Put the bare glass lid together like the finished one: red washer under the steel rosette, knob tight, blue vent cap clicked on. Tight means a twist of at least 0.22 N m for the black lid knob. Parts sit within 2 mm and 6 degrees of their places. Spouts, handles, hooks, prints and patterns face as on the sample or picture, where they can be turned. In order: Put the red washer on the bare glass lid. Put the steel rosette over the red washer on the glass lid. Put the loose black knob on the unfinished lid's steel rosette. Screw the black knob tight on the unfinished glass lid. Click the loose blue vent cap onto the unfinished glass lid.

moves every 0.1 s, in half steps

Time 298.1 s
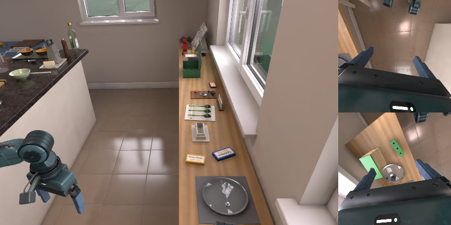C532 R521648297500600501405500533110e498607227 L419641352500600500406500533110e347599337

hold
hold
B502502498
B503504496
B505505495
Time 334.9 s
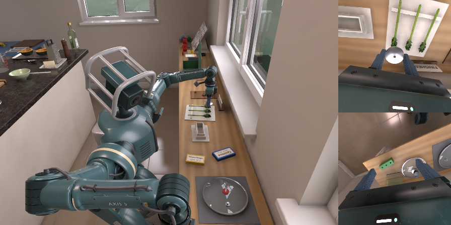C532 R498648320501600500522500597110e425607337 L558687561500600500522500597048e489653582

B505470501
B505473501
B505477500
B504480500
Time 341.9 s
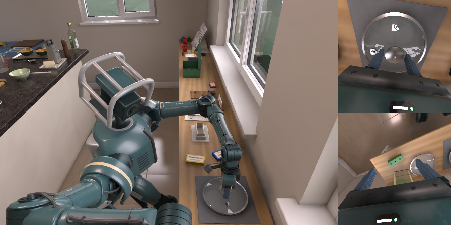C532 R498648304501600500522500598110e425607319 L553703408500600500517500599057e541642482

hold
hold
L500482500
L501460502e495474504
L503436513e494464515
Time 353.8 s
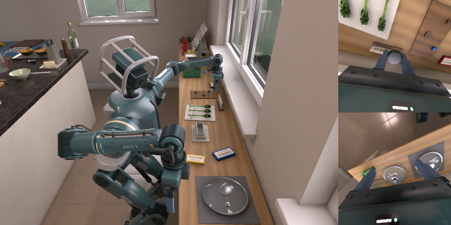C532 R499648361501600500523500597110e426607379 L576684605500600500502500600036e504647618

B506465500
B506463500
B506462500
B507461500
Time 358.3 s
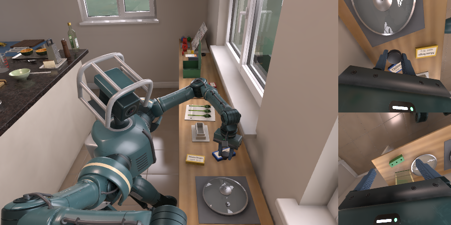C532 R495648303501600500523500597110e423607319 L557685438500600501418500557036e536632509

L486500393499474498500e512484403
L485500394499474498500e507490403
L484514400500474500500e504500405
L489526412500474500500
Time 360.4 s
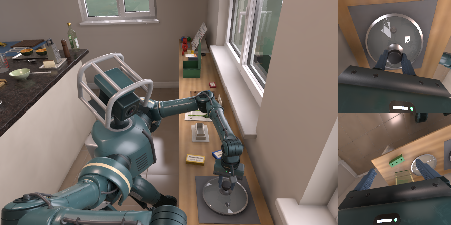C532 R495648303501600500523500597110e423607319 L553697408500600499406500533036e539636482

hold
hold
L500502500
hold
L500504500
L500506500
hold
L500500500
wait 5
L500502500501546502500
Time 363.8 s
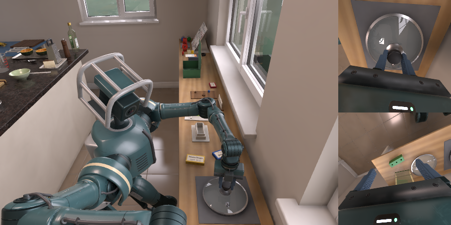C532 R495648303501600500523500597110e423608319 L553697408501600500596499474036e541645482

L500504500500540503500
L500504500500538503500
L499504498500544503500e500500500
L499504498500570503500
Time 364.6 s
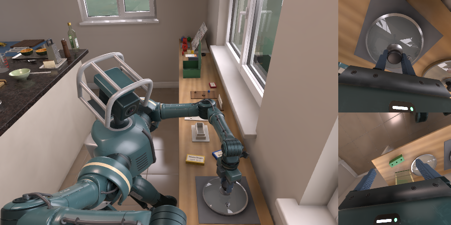C532 R495648303501600500523500597110e423607319 L553697408501600500529500404036e541646482

L500504500501616502500e500506497
L500504500501616502500
L500504500500602500510
L500504500500526500506e500502500
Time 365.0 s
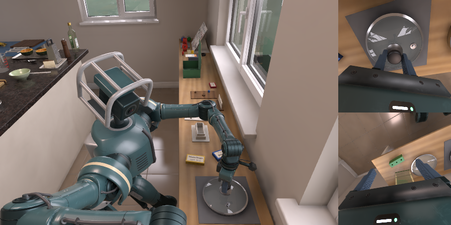C532 R495649303501600500523500597110e423607319 L553697408500600500448500414043e542648482

L500504500500440500500
L499498498500392500500e499490498
L500496500502384499500
L500496500503384500500
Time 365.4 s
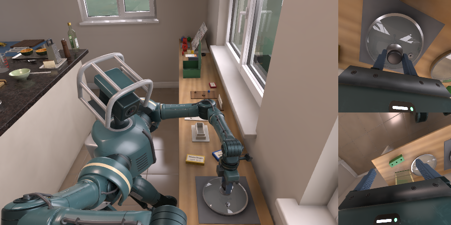C532 R495648303501600500523500597110e423608319 L553697408501600500508500400042e541647482

L500500500501384502500e499492498
L500500500500382500500
L500500500502382499500
L500500500500384500500e500494503
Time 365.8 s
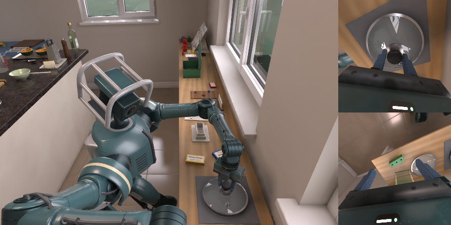C532 R495648303501600500523500597110e423608319 L553697408500600500580500440042e541646482

L500500500500384500500
L500498500502384499500e498490501
L500500500502384499500
L500500500500384500500e499490498
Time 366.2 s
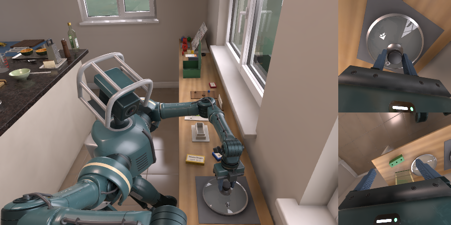C532 R495648303501600500523500597110e423607319 L553697408500600500596500529042e541644482

L500502500500382500500
L500500500500382500500e497484500
L500500500502384499500
L500500500502384499500
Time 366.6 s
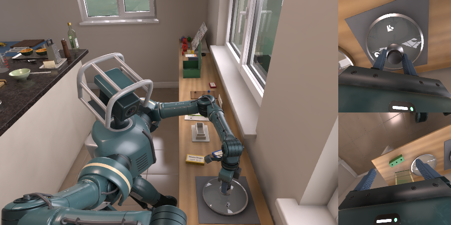C532 R495648303501600500523500597110e423608319 L553697408500600501543499590042e541641482

L500500500500384500500
L500500500500384500500e498490501
L500500500500384500500
L500500500502382499500
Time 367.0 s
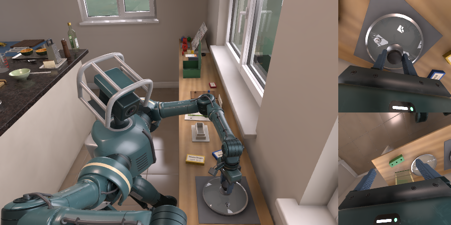C532 R495648303501600500523500597110e423607319 L553697408500600500462500592042e540640482

L500500500500382500500e497486500
L500500500500384500500
L500498500502392499500
L500500500502430499500
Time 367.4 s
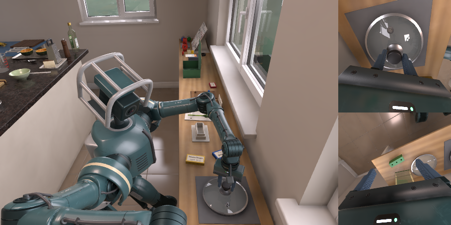C532 R495648303501600500523500597110e423607319 L553697408500600501407500538042e540637481

L500500500499472498500
hold
hold
L500500500500548500488e500500500
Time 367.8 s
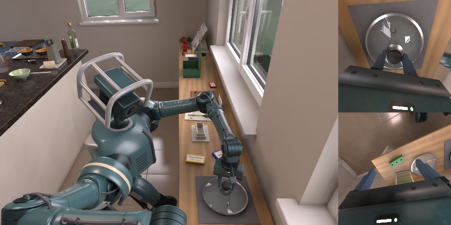C532 R495648303501600500523500597110e423607319 L553697408500600500406500535042e540637482

L500500500501594502500
L500500500501614502500
L500502500498616501500e503512500
L500502500498618501500
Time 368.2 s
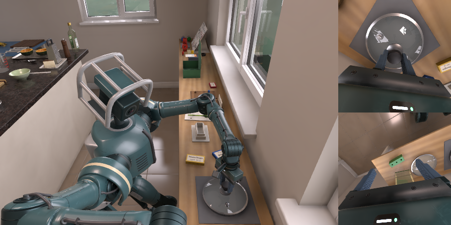C532 R495648303501600500523500597110e423607319 L553697408500600500461500592037e540639482

L500502500501618502492
L500502500500616500500e503514498
L500504500500616500500
L500504500500616500500e502508499
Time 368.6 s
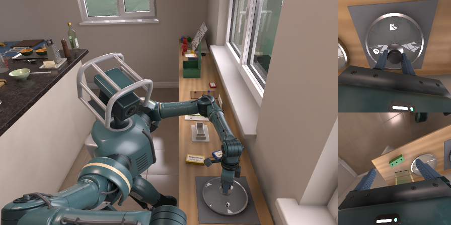C532 R495648303501600500523500597110e423607319 L553697408500600500543500590036e541642482

L500504500500618500500
L500504500501618502500
L500504500500616503500e502510499
L500504500498616501500
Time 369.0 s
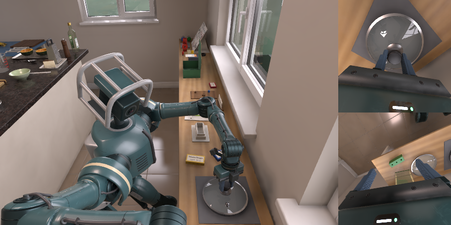C532 R495648303501600500523500597110e423608319 L553697408500600500596500529036e541643482

L500504500498612501500
L500504500498586501500
L500504500501558502500
L500504500501542502500e499496498
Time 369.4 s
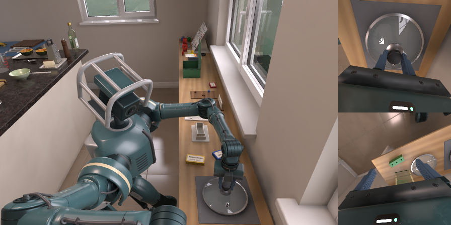C532 R495648303501600500523500597110e423607319 L553697408501600500596499473036e541645482

L500504500501538502500
L500504500500538503500
L500504500500544503500
L500504500501570502500
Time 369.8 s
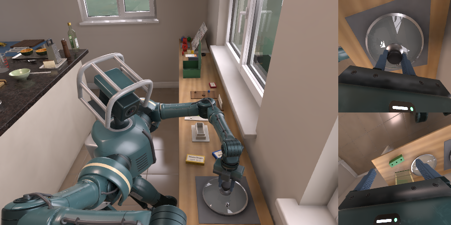C532 R495648303501600500523500597110e423608319 L553697408500600500583499445036e541645482

L500504500501598502500
L500504500501612502500e500504497
L500504500501616502500
L500504500501616502500
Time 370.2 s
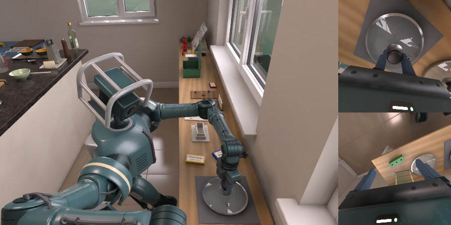C532 R495648303501600500523500597110e423607319 L553697408501600500529500404036e541646482

L500504500501618502500
L500504500501618502500e500504500
L500504500501602502510
L500504500500524500506
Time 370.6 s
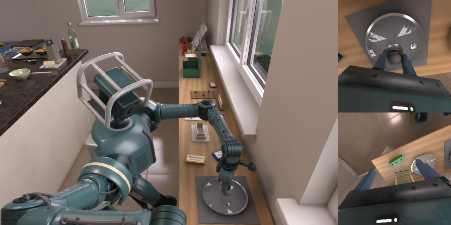C532 R495648303501600500523500597110e423607319 L553698408500600500448500415043e542648482

L500502500500438500500
L500498500500392500500e498488501
L500496500500384500500
L502496499502384499500
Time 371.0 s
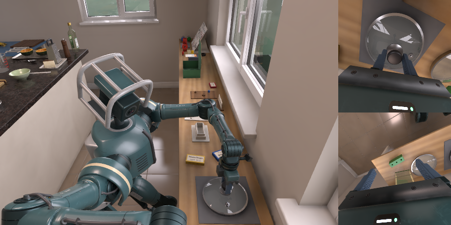C532 R495649303501600500523500597110e423608319 L553698408500600500508500400042e541647482

L500496500502384499500
L500498500500384500500e500494500
L500500500500382500500
L500500500500382500500e499488498
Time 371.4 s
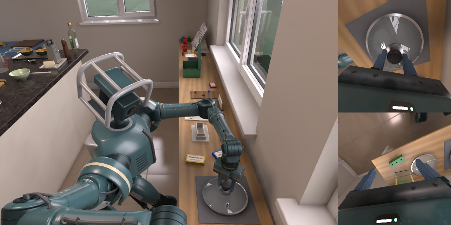C532 R495648303501600500523500597110e423607319 L553697408500600500586500448042e541646482

L500502500500384500500
L500498500500384500500
L500500500501384502500e499492498
L500500500501384502500
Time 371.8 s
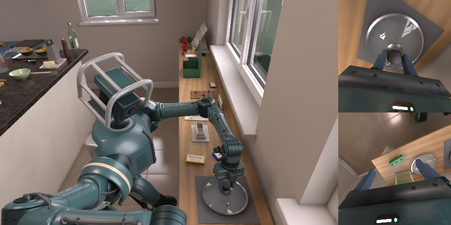C532 R495648303501600500523500597110e423607319 L553697408500600500596500529042e541644482

L500500500502384499500
L500500500502382499500e497486500
L500500500500382500500
L500500500500384500500
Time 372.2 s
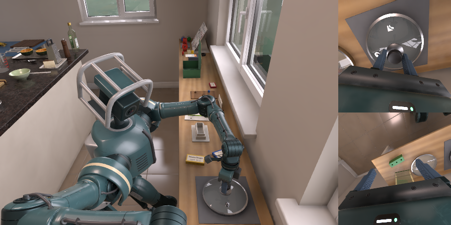C532 R495648303501600500523500597110e423608319 L553697408500600500542500591042e541642482

L501500502500384500500
L500500500502384499500e497486500
L500500500502384499500
L500500500500384500500
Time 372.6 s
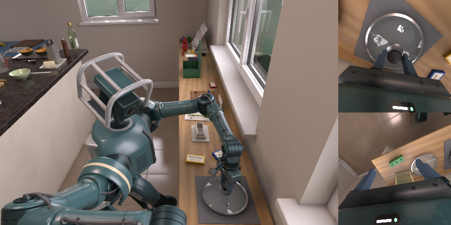C532 R495648303501600500523500597110e423607319 L553697408500600500472500596042e540639482

L500500500500382500500e497486500
L500500500500382500500
L500498500502392499500
L501502502500430500500
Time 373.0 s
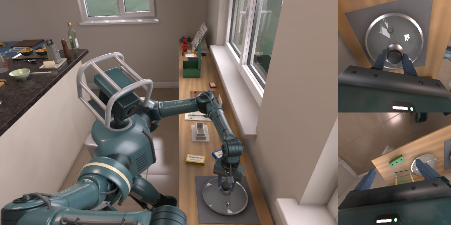C532 R495648303501600500523500597110e423607319 L553697408500600500410500544042e540637482

L500500500500472500500
hold
hold
L500500500500548500488e498496501
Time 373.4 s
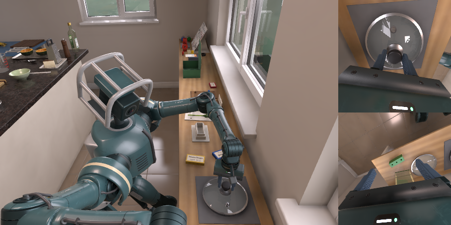C532 R495648303501600500523500597110e423607319 L553697408500600500406500533042e540637482

L500500500500594500500
L499500498500614500500
L499502498498616501500
L500502500498618501492e502512503
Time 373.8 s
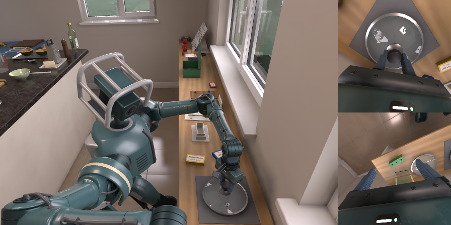C532 R495648303501600500523500597110e423607319 L553697408500600500461500592036e540639482

L500502500498616501500
L500502500498616501500
L500504500498616501500e502512503
L500504500498618501500
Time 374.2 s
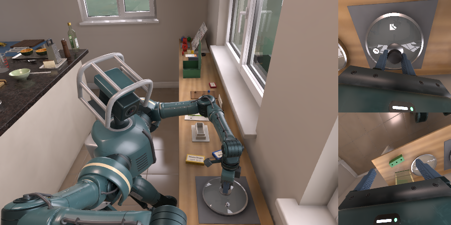C532 R495648303501600500523500597110e423607319 L553697408501600501542499591036e541641482

L500504500498618501500
L500504500498616501500e502512503
L498504501500616503500
L498504501500618503500
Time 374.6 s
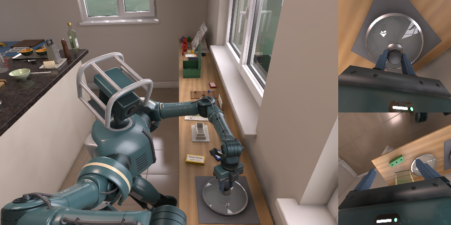C532 R495648303501600500523500597110e423607319 L553697408501600500596499529036e541643482

L498504501500618503500e501510502
L500504500500616503500
L500504500500616503500
L501504502501616504500e501510502
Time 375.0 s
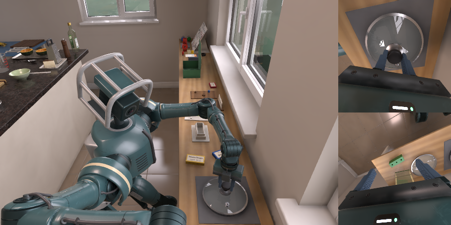C532 R495648303501600500523500597110e423608319 L553697408501600500585499448036e541645482

L501504502501618504500
L501504502501616502500
L500504500501616502500e500508497
L499504498501618502500
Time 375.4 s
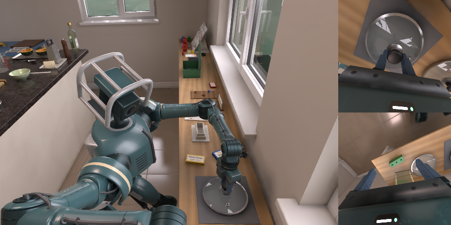C532 R495648303501600500523500597110e423607319 L553697408501600499519499402036e541647483

L499504498501618502500e499500496
L499504498501616502500
L499504498503602500510
L499504498503524500506
